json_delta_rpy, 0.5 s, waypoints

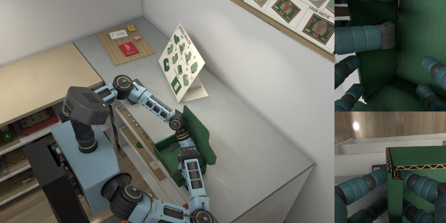R 415 -123 31, 1 6 -100, 6 100 6, 3, tips 18 -9 127, 19 11 127, -19 11 127, -19 -8 128. L 486 -86 63, -1 -64 -77, 6 77 -64, 65, tips 19 40 131, 19 -41 131, -19 -40 131, -19 40 131. Base. Camera -97 -772 1394, 37 57 -73, 83 -56 -2

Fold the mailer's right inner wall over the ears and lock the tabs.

{"right": {"position": {"x": 0.2, "y": 0.5, "z": -2.6}, "rotation": {"roll": 0.5, "pitch": 0.2, "yaw": 0.1}, "grip": 0.00, "thumb": {"thumb_x": 0.0, "thumb_y": 16.7, "thumb_z": -8.9}, "index": {"index_x": 0.0, "index_y": -23.0, "index_z": -12.8}, "middle": {"middle_x": 0.0, "middle_y": -23.2, "middle_z": -13.0}, "ring": {"ring_x": 0.0, "ring_y": 30.0, "ring_z": -22.0}}, "left": {"position": {"x": -0.2, "y": 0.6, "z": -11.6}, "rotation": {"roll": 0.1, "pitch": 0.0, "yaw": 0.0}, "grip": 0.49, "thumb": {"thumb_x": 0.0, "thumb_y": 0.2, "thumb_z": -0.1}, "index": {"index_x": 0.0, "index_y": 2.7, "index_z": -0.6}, "middle": {"middle_x": 0.0, "middle_y": 0.1, "middle_z": 0.0}, "ring": {"ring_x": 0.0, "ring_y": 0.2, "ring_z": 0.0}}, "base": {"forward": -0.1, "left": -0.1, "turn_left": 0.0}}
